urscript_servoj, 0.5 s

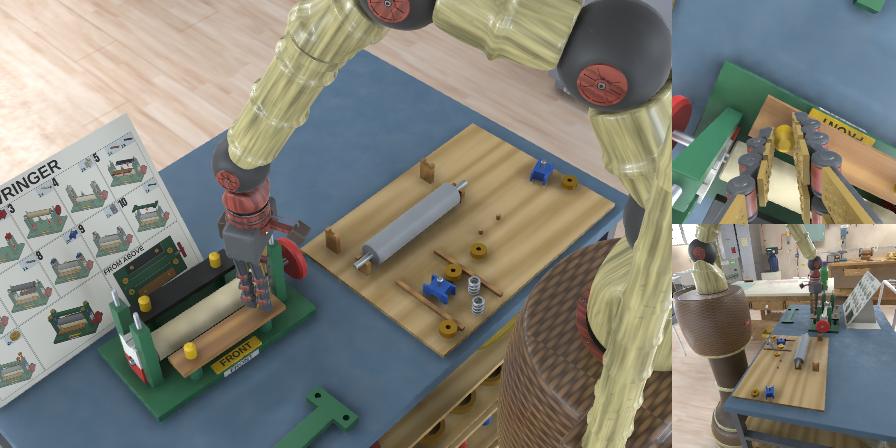R joints -22 29 39 82 0 29 -5, 566 217 963, 0 0 -100, -45 89 0, 16. Torso joints 413. Base. Camera -245 782 2110, 52 -47 -71, -70 -71 -4
servoj([-0.3829, 0.5088, 0.6876, 1.4289, 0.0018, 0.5148, -0.0865])
rq_move(225)
set_torso([0.413])
set_base([0.000, 0.000, 0.0000])

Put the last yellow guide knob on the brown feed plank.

servoj([-0.3830, 0.5097, 0.6879, 1.4287, 0.0008, 0.5151, -0.0856])
rq_move(196)
